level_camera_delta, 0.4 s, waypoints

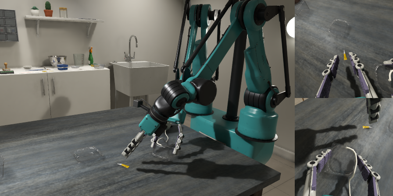R 77 417 818, -28 84 -47, -86 0 51, 82. L -50 374 718, -53 82 20, 35 0 94, 35. Camera 446, 1 26 97, 100 -2 0

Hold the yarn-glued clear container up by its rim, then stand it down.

R501404540500500500497 L500499501500500500500
